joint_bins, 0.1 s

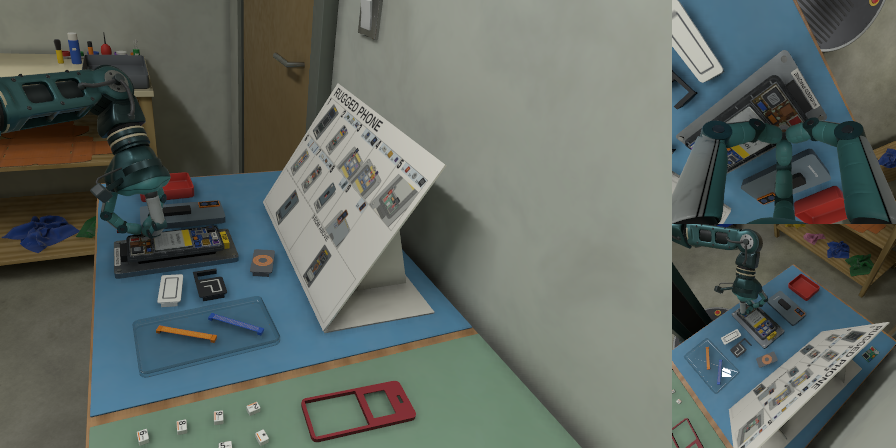R joints -18 12 75 -39 -95 -78, 434 42 38, 0 0 -100, -10 100 0, 6, tips 0 -12 136, 10 6 137, -10 6 137. Torso joints 813. Base. Camera 178 -693 498, 61 62 -49, 75 -66 9

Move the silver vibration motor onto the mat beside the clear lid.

131 123 138 128 125 124 0 128 128 128 128 128 128 128 128 128 128 128 128 128
